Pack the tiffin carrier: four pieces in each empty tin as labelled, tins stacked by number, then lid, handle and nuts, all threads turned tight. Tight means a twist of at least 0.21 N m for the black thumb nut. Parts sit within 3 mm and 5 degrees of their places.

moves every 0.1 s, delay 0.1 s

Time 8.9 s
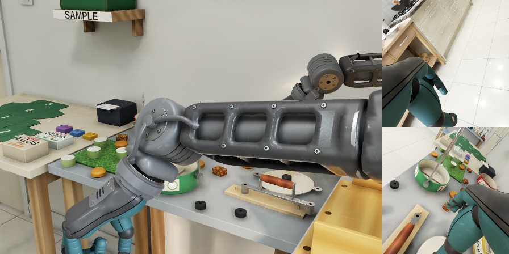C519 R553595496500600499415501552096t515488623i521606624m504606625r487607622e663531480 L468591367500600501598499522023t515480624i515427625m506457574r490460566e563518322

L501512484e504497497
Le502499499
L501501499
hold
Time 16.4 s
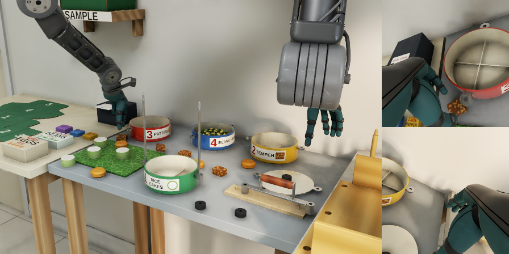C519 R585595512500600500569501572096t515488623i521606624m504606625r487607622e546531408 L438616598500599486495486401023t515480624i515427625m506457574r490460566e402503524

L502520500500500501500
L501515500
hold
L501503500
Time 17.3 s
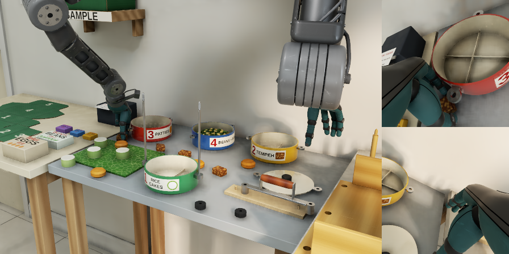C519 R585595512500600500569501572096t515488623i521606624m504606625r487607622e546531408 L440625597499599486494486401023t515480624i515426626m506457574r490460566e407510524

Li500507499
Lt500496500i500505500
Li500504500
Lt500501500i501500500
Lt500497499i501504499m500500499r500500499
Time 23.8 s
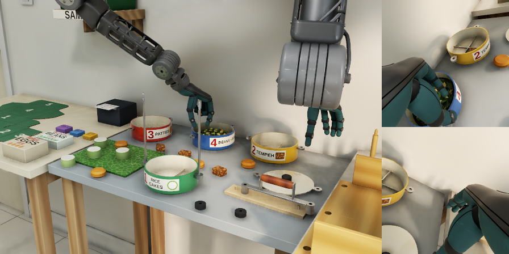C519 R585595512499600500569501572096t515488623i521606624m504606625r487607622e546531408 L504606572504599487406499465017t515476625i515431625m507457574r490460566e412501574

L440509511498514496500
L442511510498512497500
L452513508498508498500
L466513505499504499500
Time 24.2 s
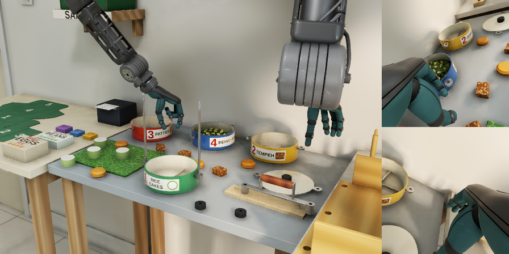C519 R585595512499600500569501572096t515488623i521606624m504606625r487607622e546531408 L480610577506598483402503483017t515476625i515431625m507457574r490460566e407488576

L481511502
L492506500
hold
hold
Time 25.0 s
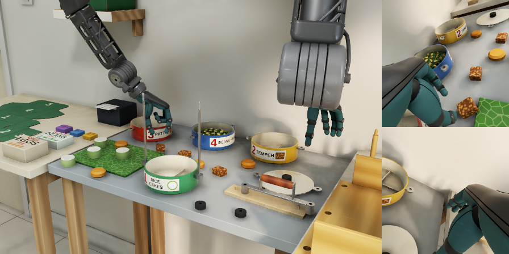C519 R585595512500600500569501572096t515488623i521606624m504606625r487607622e546531408 L473614576506598483401504485019t515478625i515429625m507457574r490460566e405489573

L502515491501501500500
L501516495
L500517497
L500515499
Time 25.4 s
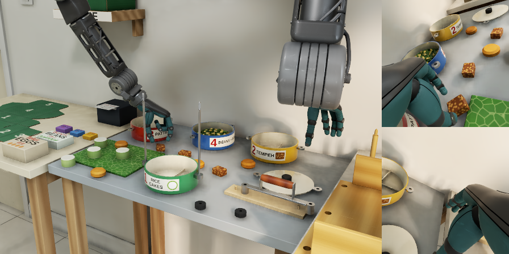C519 R585595512500600500569501572096t515488623i521606624m504606625r487607622e546531408 L473621573506598483401504485022t515479625i515427625m507457574r490460566e406495570

L501512500
hold
L500502500
hold
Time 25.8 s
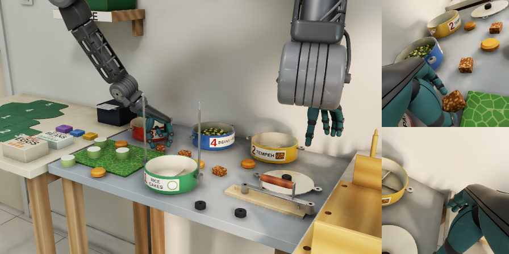C519 R585595512500600500569501572096t515488623i521606624m504606625r487607622e546531408 L473625573506598483401504485022t515479625i515427625m507457574r490460566e408499569

hold
L500500500t500494500i500505500
hold
Lt500494500i500505500
Lt500495500i500505500
Lt500495500i500506500
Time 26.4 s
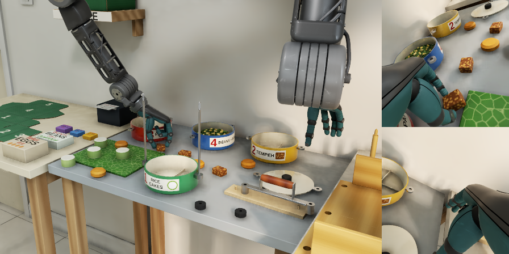C519 R585595512500600500569501572096t515488623i521606624m504606625r487607622e546531408 L473625573506598483401504485015t515474625i515431626m507457574r490460566e408499569

Lt500497499i501504499
L500498500t500496498i501504498m500500498r500500498
L501487500m500500497r500500497
L505474499500499500500i500503499m500500497r500500497
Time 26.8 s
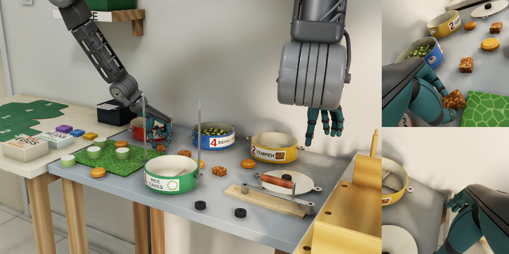C519 R585595512500600500569501572096t515488623i521606624m504606625r487607622e546531408 L474624573506598483401504485013t515473624i515433625m507457574r490460566e408499569

L518467496501495500500m500500497r500500497
L535466491502491499500
L549473488502488499500
L556481488502488499500
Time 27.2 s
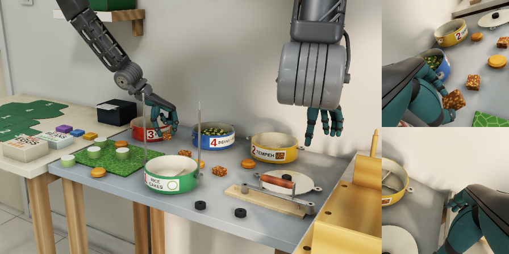C519 R585595512499600500569501572096t515488623i521606624m504606625r487607622e546531408 L481612572508599485402505479013t515473624i515433625m507456570r490460562e404492569

L559487490503488499500
L560490489503488499500m500500499r500499499e514539478
L560493489503487499500e520544474
L561495491503487499500
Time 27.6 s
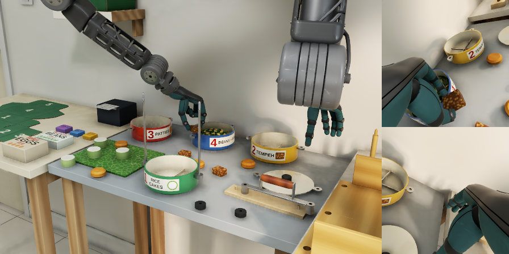C519 R585595512500600500569501572096t515488623i521606624m504606625r487607622e546531408 L505606567511599491408506462013t515473624i515433625m507457569r490459561e407503561

L561497492503487499500
L561498493503486500500
L561498495503485500500
L562499496504485500500
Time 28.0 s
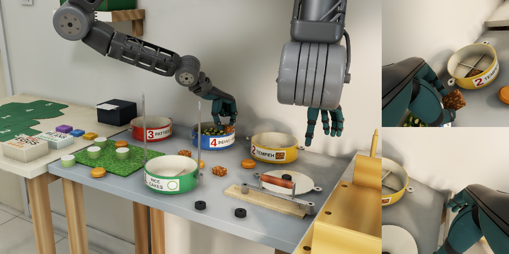C519 R585595512500600500569501572096t515488623i521606624m504606625r487607622e546531408 L530605564513599497417509445012t515473624i515433625m507457569r490459560e420523547

L562500498504485501500e562535462
L562501499504484501500e567528469
L560501502504482501500e568521486
L555503504504482501500e565514503
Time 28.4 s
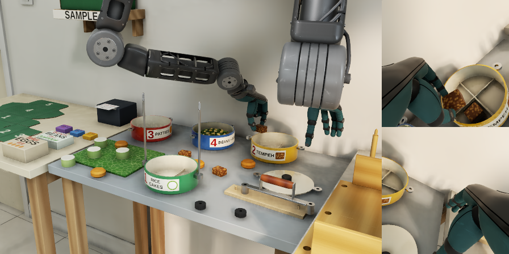C519 R585595512500600500569500572096t515488623i521606624m504606625r487607622e546531408 L559605563511599506433512427012t515473624i515433625m507457569r490459560e453540530

L541506506503486501500e551507513
L526508507502491501500e535503514
L511507504501495500500e518501509
hold
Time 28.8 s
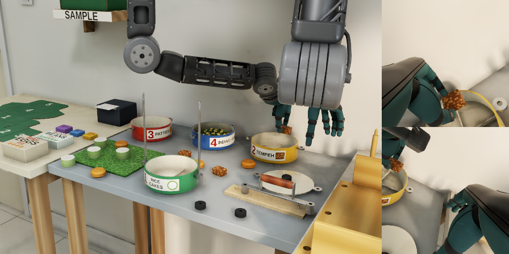C519 R585595512500600500569500572096t515488623i521606624m504606625r487607622e546531408 L574607565508599511446514417012t515473624i515433625m507457569r490459560e467542534

L500501499500500500500
hold
L500502500
L499509499e501500507
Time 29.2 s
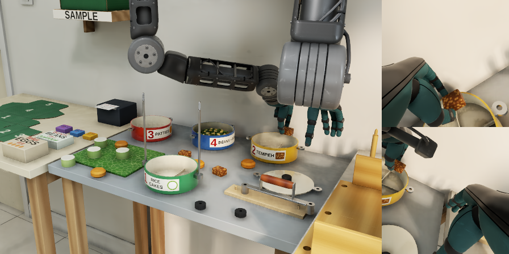C519 R585595512500600500569501572096t515488623i521606624m504606625r487607622e546531408 L575608566508599512448514416012t515473624i515433625m507457569r490459560e469542535

L499518498e504500513
L499526499e508500510
L500530499e510500504
L500526499499500500500
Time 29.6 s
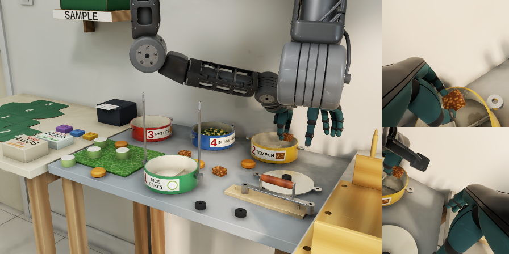C519 R585595512500600500569500572096t515488623i521606624m504606625r487607622e546531408 L575614565508599512448514416012t515473624i515433625m507457569r490459560e471542538

L500519500
L500510501
hold
hold
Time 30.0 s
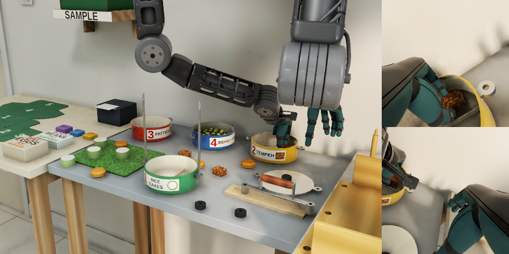C519 R585595512500600500569501572096t515488623i521606624m504606625r487607622e546531408 L575623565508599511448513416012t515473624i515433625m507457569r490459560e474542538

Lt501496500
R500499500500499500500 Lt501497500i500503500
R502492499500493500500 Lt500499500i500501500
R504484499500486500500 L500499500t500501500i500499500
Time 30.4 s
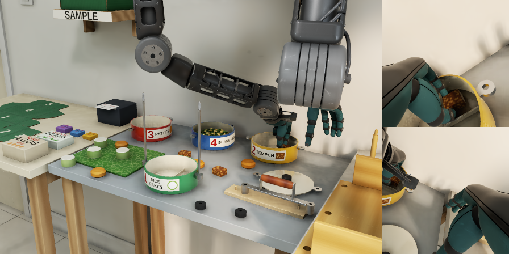C519 R585595512500600500569501572096t515488623i521606624m504606625r487607622e546531408 L575623565508599511448513416013t515473624i515433625m507457569r490459560e474542538

R508480496500478500500 L501497499
R511479494500472500500 L500494500
R514479491500469500500 L500485500i500501500
R516479490500468500500 L500475500500501500500
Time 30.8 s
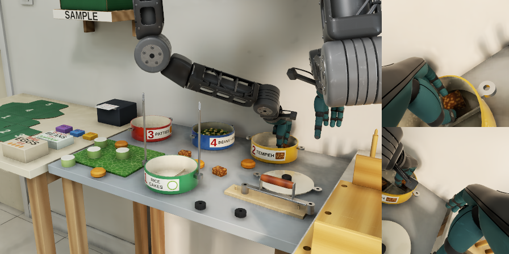C519 R588588511500600500546500589096t515488623i521606624m504606625r487607622e564527400 L574622565508599511448513416014t515474624i515432625m507457569r490459560e473542538

R517481487500468501500 L498469499499508500500
R517482485500468501500 L495470497498516499500
R517482484500468501500 L490478495497524499500e466493532
R517481482500468500500 L487486493496529499500t500499499
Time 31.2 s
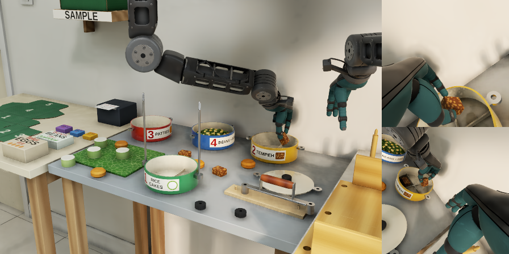C519 R594580505500600500501500600096t515488623i521606624m504606625r487607622e597510394 L574610564509599509439513422014t515474624i515432625m507457569r490459560e465542541

R519482480500469500500 L484492492495532500500
R519484479499469501500 L483494490495532500500
R517486480499470501500 L482496489495532500500t499499500
R514489482500471501500 L482497488495532501500
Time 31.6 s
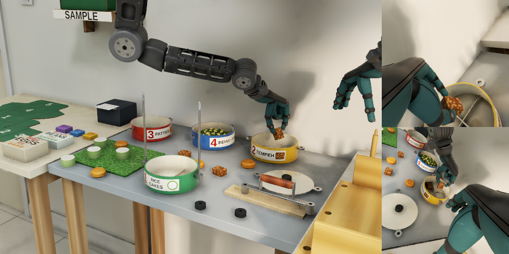C519 R602572497500600499457501590096t515488623i521606624m504606625r487607622e616487395 L568606560512599499412510454014t515474624i515432625m507457569r490459560e453536559

R509496486501477501500 L482498487495532501500i500501499e500468559
R505502492501484501500 L482499487494532502500e509465558
R502503497500491500500 L481500488495531503500e518463553
L482501487495531503500e526462548
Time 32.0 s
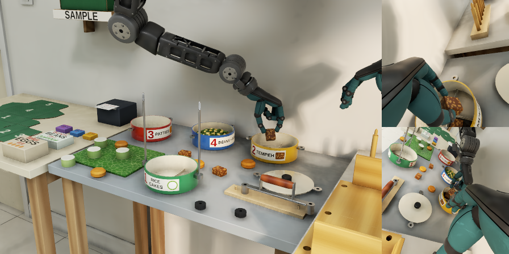C519 R606570491499600500430500572096t515488623i521606624m504606625r487607622e619484396 L560605554507599488400507498014t515474624i515432625m507457569r490459560e451524582

L483501486496530503500
L484501487497529504500
L483502487497530504500t501499499i500501500
L483502487497531504500
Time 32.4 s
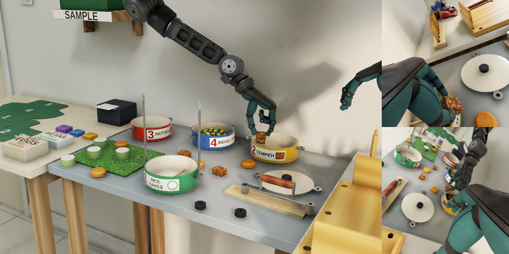C519 R606570491500600500428500569096t515488623i521606624m504606625r487607622e619485396 L552605548496598482408504539014t514474624i515432625m507457569r490459560e463510598

L484502485498531505500t501499500
L483502482498532505500m499500505r500501505
L484503482499532505500t500498500i501502500m499500503r500501503
L484503483500532504500m500500501r500500501
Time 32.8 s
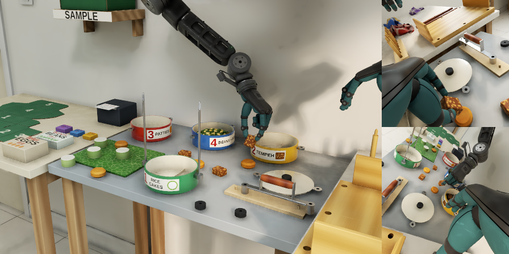C519 R606570491500600500428500569096t515488623i521606624m504606625r487607622e619485396 L544606541483597484434500575014t515473624i515432625m507457570r490459562e474506601

L485504482501531504500m500499498r500499498
L484504482501531505500t500498500m500500498
L485504482501531505500i500502500m500500498r500500498
L485505482502531505500e534504487
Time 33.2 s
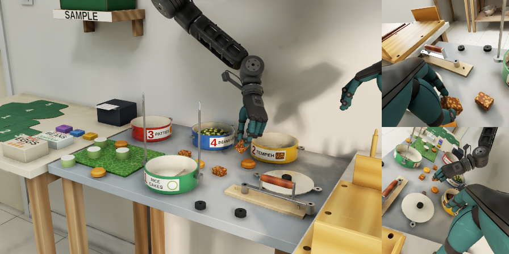C519 R606570491500600499428500569096t515488623i521606624m504606625r487607622e619485396 L537607534472596495473497596013t515473624i516432625m506456570r490459562e484509598

L485505482503531504500e535503485
L486505483503531504500e534504483
L486506483503530503500t500499500m500500501r500500501e533506480
L487507484503530503500i499501500m500500502r500500502e529509476
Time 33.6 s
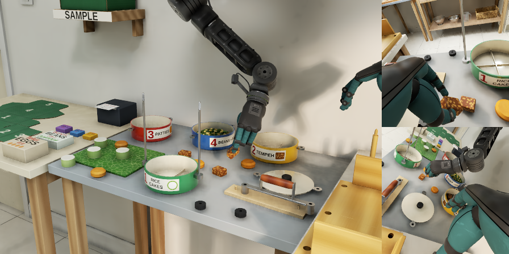C519 R606570491500600499428500569096t515488623i521606624m504606625r487607622e619485396 L530609528468594512518494598013t515473624i516432625m506457569r490459561e498511592

L489508486504530503500e519514473
L491509487504528502500t500499500m500500502r500500502e511519471
L493508490503523501500e508515476
L496506495502517501500e505511483
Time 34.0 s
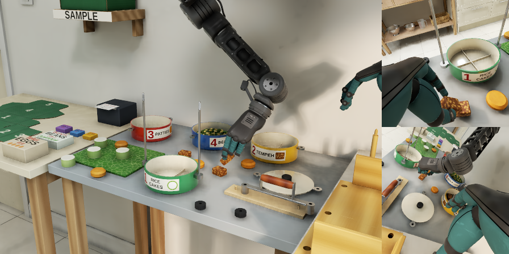C519 R606570491500600499428500569096t515488623i521606624m504606625r487607622e619485396 L526613523474592529557491581013t515473624i515432625m506457571r490459563e507516581

L499504499502509501500m500500501e502507490
L499501499501503500500r500501501
L500500500
L500500501m500499501
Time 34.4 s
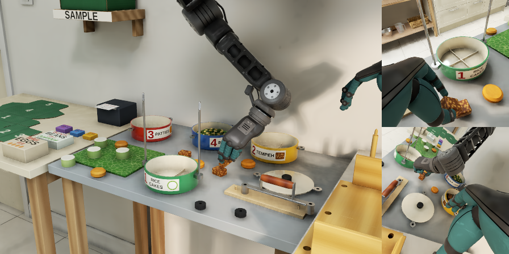C519 R606570491500600499428500569096t515488623i521606624m504606625r487607622e619485396 L525614521478591535570489571013t515473624i515432625m507457572r490459564e508519576

Li500501500
L497503502t500499500m500500501
L493508506t500501500i500499500m500501499
L492512507t500503500i500497500
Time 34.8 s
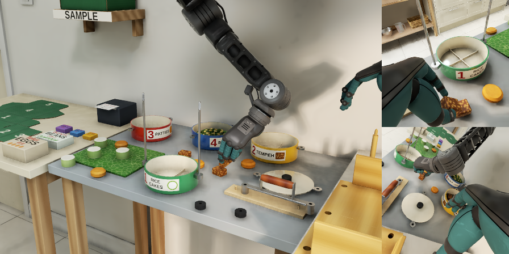C519 R606570491500600500428500569096t515488623i521606624m504606625r487607622e619485396 L525615522479591535570489571014t515473624i515432626m507456572r490460565e508519576

L494513506t500505500i500495500
L496515504t500505500
L497516502t500503500
L499516500m500499501
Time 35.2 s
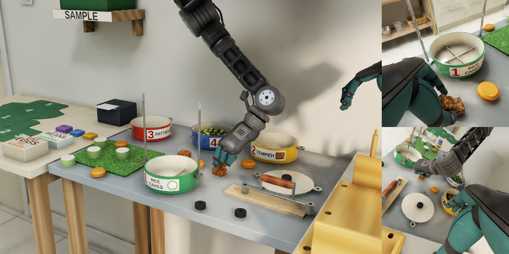C519 R606570491500600500428500569096t515488623i521606624m504606625r487607622e619485396 L522620524478591535570489571020t515478624i515427626m507457571r490460565e506521576

L500514500m500499502
L500509500r500500501
hold
hold
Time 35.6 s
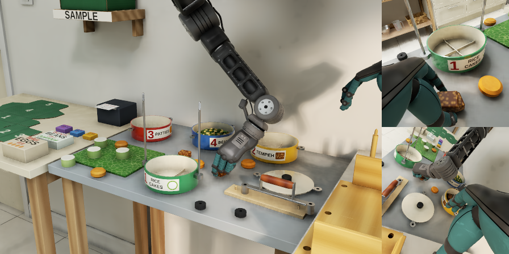C519 R606570491500600499428500569096t515488623i521606624m504606625r487607622e619485396 L522626524478591535570489571022t515479624i515427626m507457573r490460565e506523572

hold
Lt500495500i500506500m500500501r500500501
hold
Lt500495500i500506500
Lt500496500i500506500
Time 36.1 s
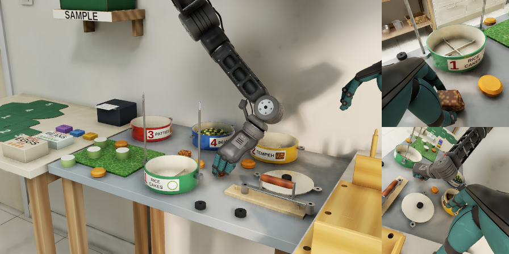C519 R606570491500600500428500569096t515488623i521606624m504606625r487607622e619485396 L522626524479591535570489571016t515475624i515431626m507457574r490460566e506523572

Lt500496500i500506500
Lt500498499i500504499
Lt500496499i501505498m500500498r500500498
Lt500493498i501507498m500500497r500500497
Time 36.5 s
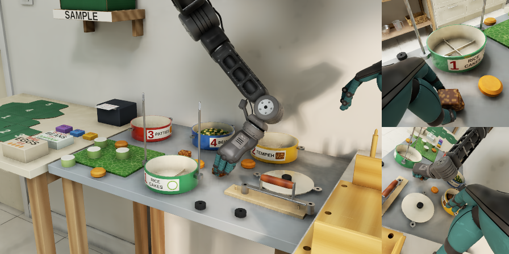C519 R606570491500600500428500569096t515488623i521606624m504606625r487607622e619485396 L522626524478591535570489571013t515474625i515434626m507457574r490460566e506523572

L501496500500499500500i501506499m500500497r500500497
L501486501500497500500t501494499m500500497r500500497
L503479503500491500500
L507480505500481500500
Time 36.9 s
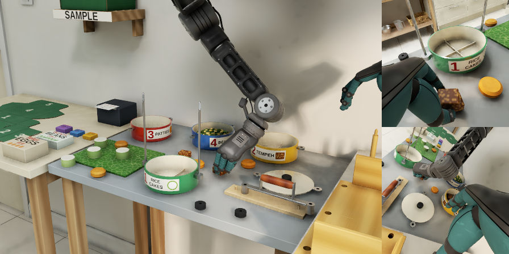C519 R606570491500600500428500569096t515488623i521606624m504606625r487607622e619485396 L522623524478591535568489572012t515473624i515435626m507456570r490460563e505522574

L510484507500473500500m500500499r500499499e485492521
L512487509500469500500e482492521
L513488511500468500500
L513489511500468501500
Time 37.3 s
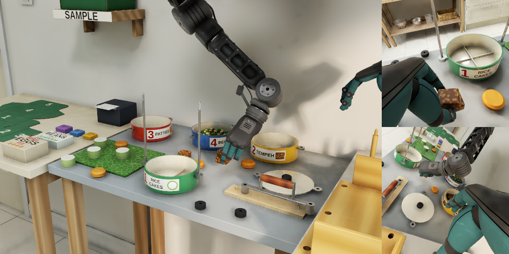C519 R606570491500600500428500569096t515488623i521606624m504606625r487607622e619485396 L525616527468591526540489591013t515474624i515435626m507456569r490459561e499519583

L514490511500468500500
L515490512500468500500
L515491512499468500500
L515492513499468500500e476494512
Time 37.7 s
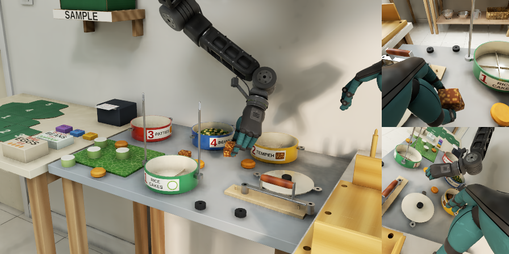C519 R606570491500600500428500569096t515488623i521606624m504606625r487607622e619485396 L532611531458591506489489599013t515474624i515435626m507456569r490459561e486517591

L515492512500468500500e477493511
L516493513500468500500e477494509
L516493512500468500500
L516494513500468500500
